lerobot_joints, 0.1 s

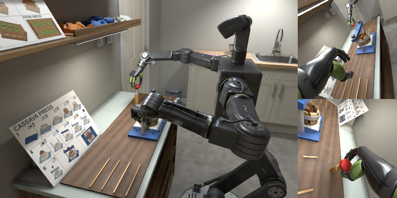R joints 93 38 -103 42 134 -66 -66, 636 -306 162, 1 1 -100, 50 87 1, 41, tips 15 18 124, 24 74 125, 6 75 125, -9 40 60, -21 40 54. L joints 97 96 -91 114 126 -55 -46, 390 333 238, 15 -21 -97, -56 79 -26, 41, tips 15 -19 124, 24 -74 126, 6 -75 126, -10 -40 66, -22 -39 60. Torso joints 432. Base. Camera 164 1076 699, 24 -88 -40, -96 -27 0
{"right_j1.pos": 93.3, "right_j2.pos": 38.5, "right_j3.pos": -102.7, "right_j4.pos": 42.3, "right_j5.pos": 133.5, "right_j6.pos": -66.0, "right_j7.pos": -66.0, "right_grip.pos": 42, "right_thumb_x.pos": 14.7, "right_thumb_y.pos": 18.5, "right_thumb_z.pos": 124.2, "right_index_x.pos": 24.0, "right_index_y.pos": 73.6, "right_index_z.pos": 125.3, "right_middle_x.pos": 6.4, "right_middle_y.pos": 74.7, "right_middle_z.pos": 125.4, "right_ring_x.pos": -9.4, "right_ring_y.pos": 40.1, "right_ring_z.pos": 59.6, "right_little_x.pos": -21.2, "right_little_y.pos": 39.9, "right_little_z.pos": 54.1, "left_j1.pos": 97.1, "left_j2.pos": 95.6, "left_j3.pos": -90.6, "left_j4.pos": 113.9, "left_j5.pos": 126.4, "left_j6.pos": -55.5, "left_j7.pos": -45.8, "left_grip.pos": 42, "left_thumb_x.pos": 14.8, "left_thumb_y.pos": -19.2, "left_thumb_z.pos": 124.1, "left_index_x.pos": 23.7, "left_index_y.pos": -74.3, "left_index_z.pos": 125.8, "left_middle_x.pos": 5.9, "left_middle_y.pos": -75.2, "left_middle_z.pos": 125.5, "left_ring_x.pos": -9.8, "left_ring_y.pos": -40.2, "left_ring_z.pos": 65.9, "left_little_x.pos": -21.7, "left_little_y.pos": -39.4, "left_little_z.pos": 59.8, "t1.pos": 431.9, "forward.pos": 0.0, "left.pos": 0.0, "turn_left.pos": 0.0}

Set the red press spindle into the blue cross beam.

{"right_j1.pos": 97.3, "right_j2.pos": 39.1, "right_j3.pos": -101.9, "right_j4.pos": 44.1, "right_j5.pos": 131.7, "right_j6.pos": -69.1, "right_j7.pos": -62.3, "right_grip.pos": 27, "right_thumb_x.pos": 16.8, "right_thumb_y.pos": 37.5, "right_thumb_z.pos": 120.2, "right_index_x.pos": 22.7, "right_index_y.pos": 63.2, "right_index_z.pos": 123.3, "right_middle_x.pos": 6.3, "right_middle_y.pos": 65.1, "right_middle_z.pos": 123.0, "right_ring_x.pos": -10.4, "right_ring_y.pos": 41.1, "right_ring_z.pos": 56.6, "right_little_x.pos": -21.2, "right_little_y.pos": 40.9, "right_little_z.pos": 52.1, "left_j1.pos": 97.1, "left_j2.pos": 95.6, "left_j3.pos": -90.6, "left_j4.pos": 113.9, "left_j5.pos": 126.4, "left_j6.pos": -55.5, "left_j7.pos": -45.8, "left_grip.pos": 42, "left_thumb_x.pos": 14.7, "left_thumb_y.pos": -19.1, "left_thumb_z.pos": 124.1, "left_index_x.pos": 23.7, "left_index_y.pos": -74.3, "left_index_z.pos": 125.7, "left_middle_x.pos": 5.8, "left_middle_y.pos": -75.3, "left_middle_z.pos": 125.5, "left_ring_x.pos": -9.8, "left_ring_y.pos": -40.2, "left_ring_z.pos": 65.9, "left_little_x.pos": -21.5, "left_little_y.pos": -39.5, "left_little_z.pos": 59.8, "t1.pos": 431.9, "forward.pos": 0.0, "left.pos": -0.1, "turn_left.pos": 0.0}
